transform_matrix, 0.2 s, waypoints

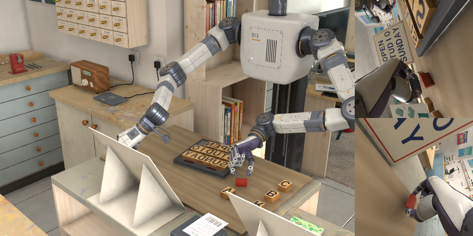R 712 -241 43, -3 -50 -86, 100 -5 0, 21, tips 15 21 124, 16 71 125, 7 44 70, -10 41 63, -21 39 56. L 533 194 65, 63 56 -53, -66 75 1, 18, tips 15 -24 124, 15 -69 125, 6 -44 74, -10 -40 66, -21 -39 59. Base. Camera 1596 930 825, -65 -65 -39, -70 72 -2
right matrix: 0.045 0.999 -0.025 0.712 0.862 -0.051 -0.504 -0.241 -0.504 0.001 -0.864 0.043; gripper: 0.021; thumb: 0.015 0.021 0.124; index: 0.016 0.071 0.125; middle: 0.007 0.044 0.070; ring: -0.010 0.041 0.063; little: -0.021 0.039 0.056
left matrix: -0.405 -0.660 0.633 0.533 -0.348 0.751 0.561 0.194 -0.846 0.007 -0.534 0.065; gripper: 0.018; thumb: 0.015 -0.024 0.124; index: 0.015 -0.069 0.125; middle: 0.006 -0.044 0.074; ring: -0.010 -0.040 0.066; little: -0.021 -0.039 0.059
base: 0.000 0.000 0.000

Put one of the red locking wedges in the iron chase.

right matrix: 0.178 0.982 -0.061 0.695 0.916 -0.188 -0.354 -0.237 -0.359 0.007 -0.933 0.075; gripper: 0.006; thumb: 0.015 0.031 0.123; index: 0.016 0.062 0.124; middle: 0.007 0.044 0.068; ring: -0.010 0.041 0.060; little: -0.020 0.040 0.054
left matrix: -0.384 -0.804 0.454 0.534 -0.518 0.595 0.614 0.194 -0.764 0.000 -0.645 0.066; gripper: 0.015; thumb: 0.015 -0.026 0.124; index: 0.015 -0.066 0.125; little: -0.021 -0.039 0.060
